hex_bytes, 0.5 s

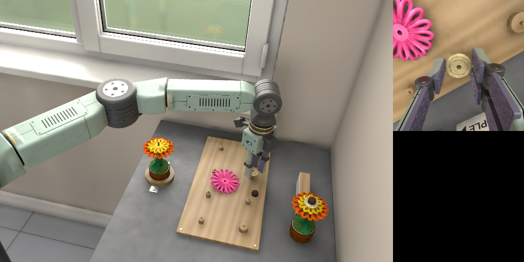R 192 768 770, 0 100 0, 74 0 67, 32. Base. Camera 822, 2 64 77, 100 -4 0

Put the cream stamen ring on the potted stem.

AEB4FE5BA8027F781DC6E800800800
